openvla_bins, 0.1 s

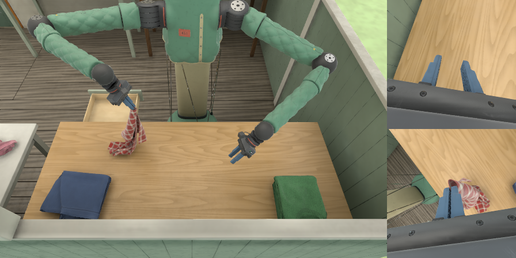R -291 -108 1157, 39 55 74, -42 82 -40, 2. L 194 145 1224, -65 65 39, -6 -56 83, 37. Base. Camera 2116, 1 -57 -82

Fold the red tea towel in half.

135 124 115 127 129 120 0 128 123 128 131 124 131 94 128 128 128
